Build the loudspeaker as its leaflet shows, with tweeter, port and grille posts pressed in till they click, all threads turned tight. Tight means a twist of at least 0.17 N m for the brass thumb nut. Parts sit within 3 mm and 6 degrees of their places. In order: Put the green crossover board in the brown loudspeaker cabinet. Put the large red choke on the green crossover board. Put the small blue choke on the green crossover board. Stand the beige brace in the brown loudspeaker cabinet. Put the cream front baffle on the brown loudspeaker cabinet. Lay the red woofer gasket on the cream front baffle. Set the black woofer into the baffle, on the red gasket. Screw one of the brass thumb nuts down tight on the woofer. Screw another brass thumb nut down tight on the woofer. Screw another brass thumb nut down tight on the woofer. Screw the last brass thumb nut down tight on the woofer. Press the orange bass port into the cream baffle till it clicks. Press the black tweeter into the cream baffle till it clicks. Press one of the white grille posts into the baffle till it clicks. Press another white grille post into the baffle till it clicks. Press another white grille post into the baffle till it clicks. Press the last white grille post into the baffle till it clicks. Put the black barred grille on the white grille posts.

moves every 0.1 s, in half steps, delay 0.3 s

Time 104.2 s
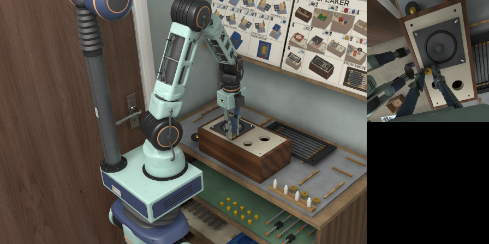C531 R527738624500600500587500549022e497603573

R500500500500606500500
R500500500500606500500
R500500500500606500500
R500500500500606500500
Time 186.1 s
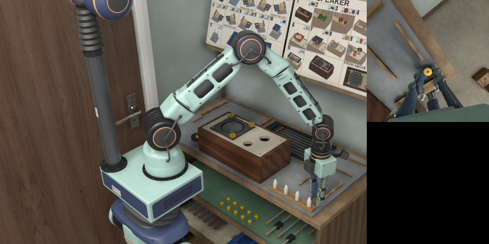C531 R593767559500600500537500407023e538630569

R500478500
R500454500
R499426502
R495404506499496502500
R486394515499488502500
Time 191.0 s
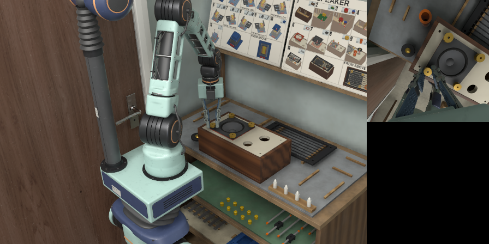C531 R510738644501600500594499466022e483605589

R500500500500608500500
R500500500500606500500
R500500500500604500500
R500500500502606501500
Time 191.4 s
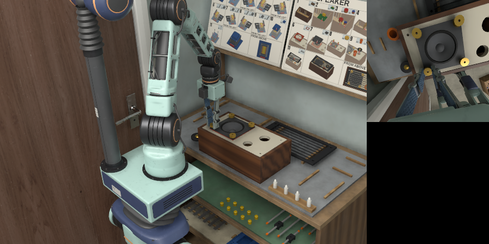C531 R510738644501600500550499414022e479605591

R500498500502604501500
R500498500500606500500
R500498500500606500500e472504514
R500498500500604500500
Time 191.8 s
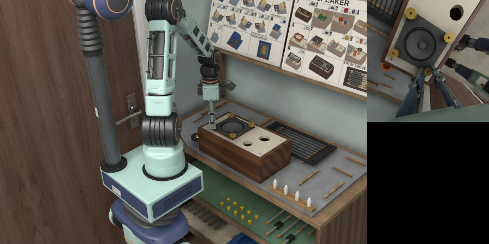C531 R510738644500600500465500406022e476605592

R500498500500602500500
R500498500500590500500
R500498500500572500500
R500498500500542500500
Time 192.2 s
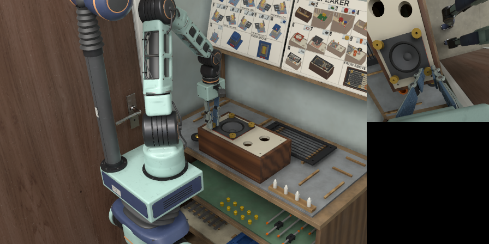C531 R510738644500600500414500449022e470606595

hold
hold
R500498500500500500510
R500498500500500500509
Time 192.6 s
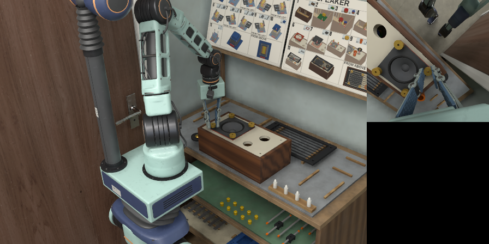C531 R510738644500600500402500481022e468607596

hold
hold
R500502500500494500500
R500500500500470500500
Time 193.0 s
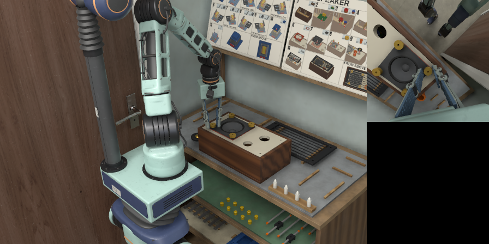C531 R510737644500600500402500481032e468607596

R498500499498442499500
R501498498498416499500
R500500500500398500500
R500500500500392500500
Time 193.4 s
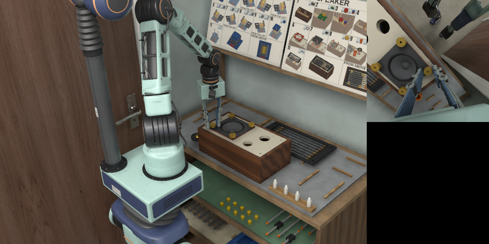C531 R509738644501600499412500453032e470606595

R500500500500390500500
R500500500500390500500
R500500500499390502500
R500500500499390502500
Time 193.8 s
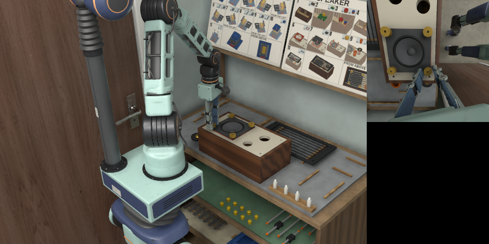C531 R510737644501600500474500403032e474605593

R500500500500390500500
R500500500500392500500
R500500500500390500500
R500500500500388500500
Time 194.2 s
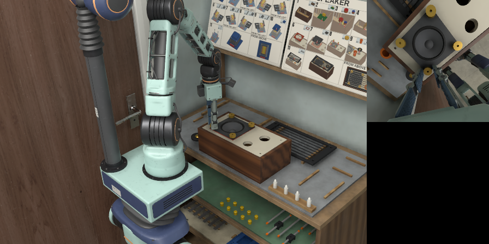C531 R510738644501600500544499410032e479605591

R500500500500388500500
R500498500500388500500
R500500500499388502500
R500500500499390502500
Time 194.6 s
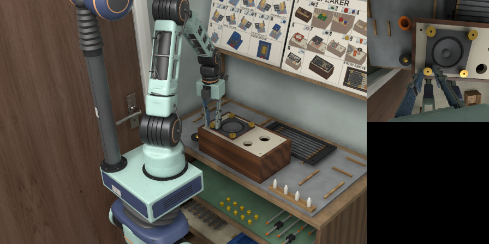C531 R509738644501600500598499482032e483605589

R500500500500388500500
R500500500500390500500
R500500500500392500500e512500494
R500500500500392500500
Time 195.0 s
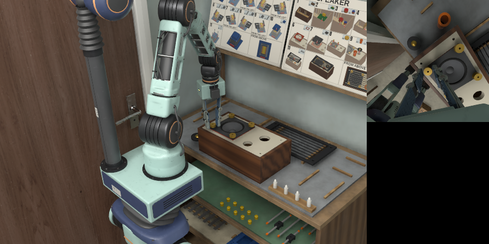C531 R509737644500600500580500560032e488605587

R498500499500388500500
R500500500500388500500
R500500500500388500500
R500500500500390500500
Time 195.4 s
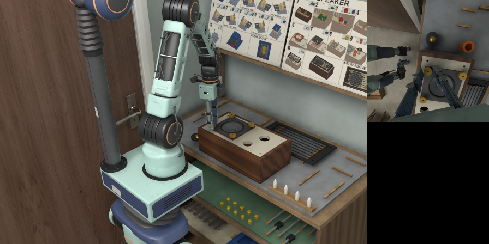C531 R509737644501600499521500598032e491605585

R500502500500392500500
R500502500500406500500
R500500500500432500488
R500498500500486500500
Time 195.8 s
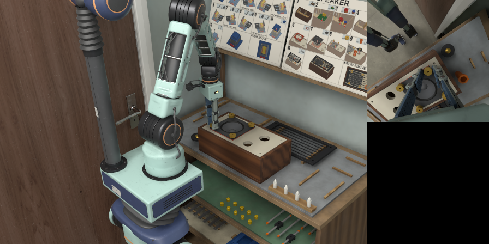C531 R509738644501600499435501576032e496606583

R500500500500544500500
R500500500500584500500
R500500500500604500500
R500500500500608500495
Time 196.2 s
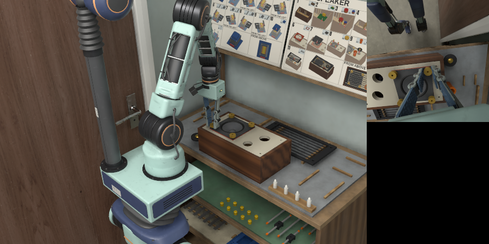C531 R509738644501600499438501578023e497606583

R500500500500612500500
R500500500500612500500
R500500500500610500500
R501500498500612500500
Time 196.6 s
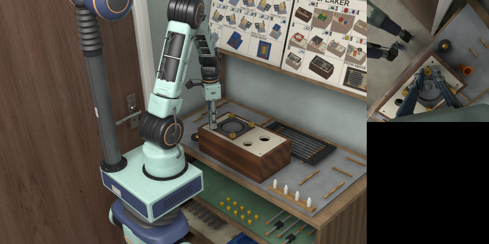C531 R509738644500600499504501600023e492605585

R501500498500610500500
R501500498500610500500e473498509
R500500497500610500500
R500500497498612499500
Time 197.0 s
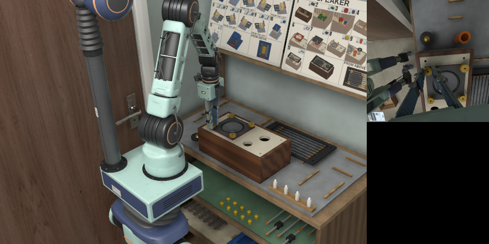C531 R509738644500600499576500565023e488605587

R500500497498612499500
R500500497500612500500
R500500497500610500500
R498500499500612500500
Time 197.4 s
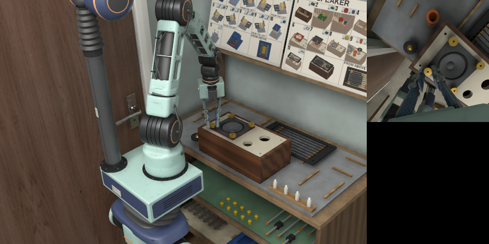C531 R510738644500600500599500488023e483605589

R498500499500610500500
R498500499500610500500
R498500499500610500500
R498500499500610500500
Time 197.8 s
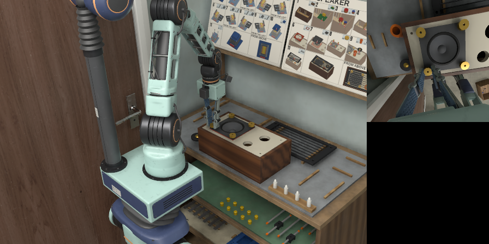C531 R510738644501600500549500413023e480605590

R498498499500610500500
R498498499500610500500
R498498499500612500500
R498498499500612500500
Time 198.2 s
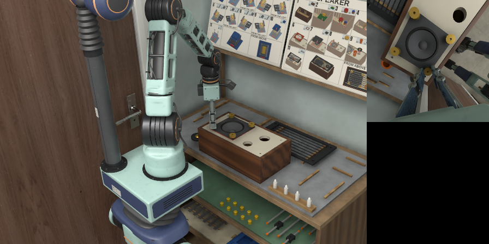C531 R510738644501600500470500405023e476605592

R498498499500606500500
R500498500500594500500e475506513
R500498500500574500500
R500498500500544500500
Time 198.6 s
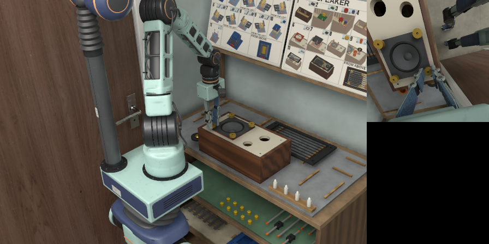C531 R510738644501600499414500448023e471606594

hold
hold
hold
R500498500500500500510
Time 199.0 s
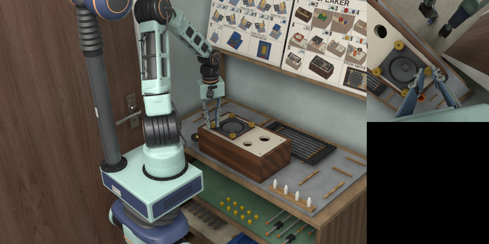C531 R510738644501600499402500481023e468607596

R500498500500500500508
hold
hold
R500502500500484500500
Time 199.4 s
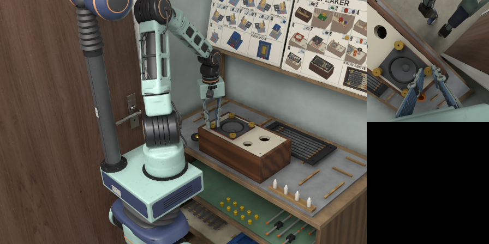C531 R510737644501600499402500481031e468607596

R500502500500454500500
R500500500500426500500
R500500500500406500500
R500500500500394500500
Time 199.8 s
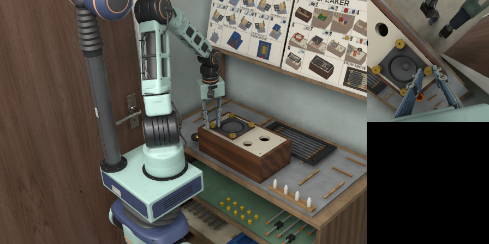C531 R510738644501600499406500466031e469607596

R500500500500390500500
R500500500500390500500
R500500500500388500500
R500500500499390502500
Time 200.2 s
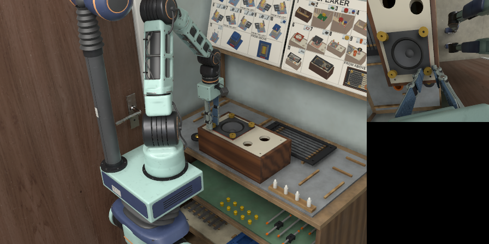C531 R510738644501600500464500407031e474605593

R500500500499390502500
R500500500500388500500
R500500500500388500500
R500500500500390500500
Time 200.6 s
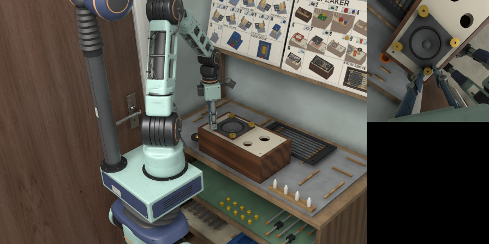C531 R510738644500600499544499410031e479605591

R500500500500388500500
R500500500500388500500
R500498500500390500500
R500500500500390500500
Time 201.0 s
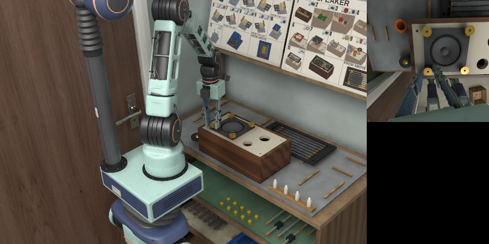C531 R509738644501600500593499463031e483605589

R500500500500388500500
R500500500500390500500
R500500500500392500500e514500495
R500500500500388500500
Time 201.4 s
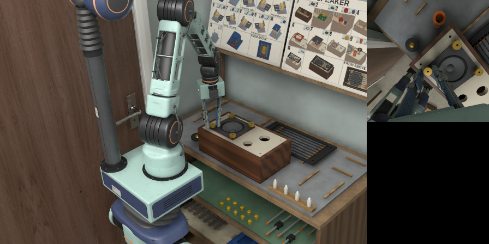C531 R509738644501600500590499543031e487605587

R500500500500388500500
R501500498500392500500
R500500500500390500500
R500500500500390500500
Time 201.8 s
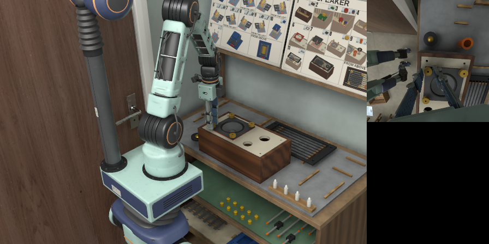C531 R509738644501600500530500595031e491605585

R500500500500388500500
R500500500500400500500
R500500500500414500500
R500500500500458500488
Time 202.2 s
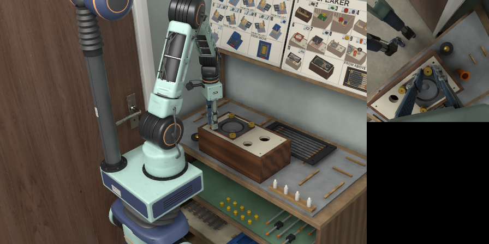C531 R509738644500600500442500581031e495605583

R500500500500516500500
R499500502500566500500
R500500500500596500500
R500500500500608500500
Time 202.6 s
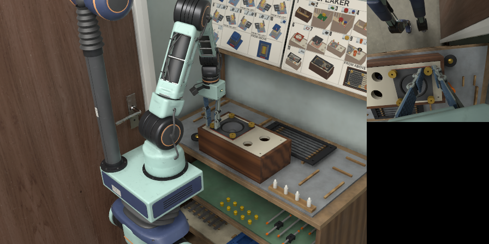C531 R509738644500600500431500573023e497606583

R500500500500612500495
R500500500500612500500
R500500500500610500500
R500500500500612500500e473498512
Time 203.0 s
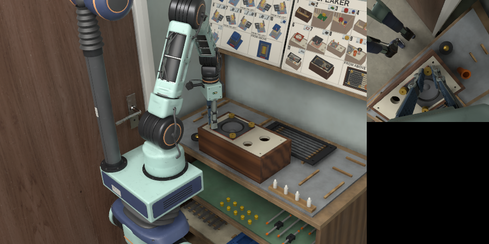C531 R509738644500600500503500600023e493605584

R500500500500610500500
R500500500500612500500
R500500500500612500500
R500500500500610500500
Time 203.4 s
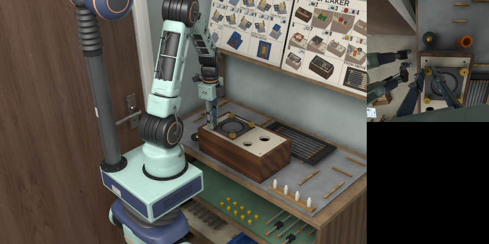C531 R509738644500600500569500573023e488605587

R500500500500610500500
R500500500500610500500
R500500500500610500500
R500500500500612500500
